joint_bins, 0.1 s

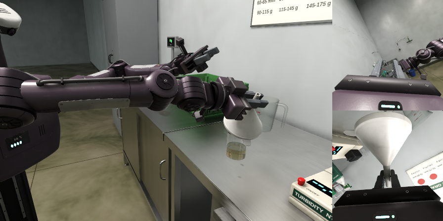R joints 114 -10 -122 42 -7 0 -18, 783 205 1147, 76 62 -17, -48 73 49, 16. L joints -45 104 50 91 21 32 81, 626 311 1256, 64 -72 27, -55 -67 -49, 30. Torso joints 598. Camera 747 -391 1307, -35 88 -33, 93 36 -1

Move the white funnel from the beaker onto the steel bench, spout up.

123 127 129 127 127 127 111 26 128 128 128 128 128 128 128 69 127
